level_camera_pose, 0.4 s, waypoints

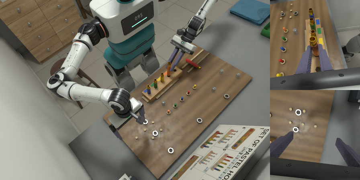R -126 795 302, 0 100 0, -74 0 -67, 128. L 84 842 655, -52 71 -47, -67 0 74, 19. Base. Camera 970, -11 84 53, 99 14 0
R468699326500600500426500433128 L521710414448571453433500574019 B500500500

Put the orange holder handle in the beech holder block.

L521715414448571453433500574000
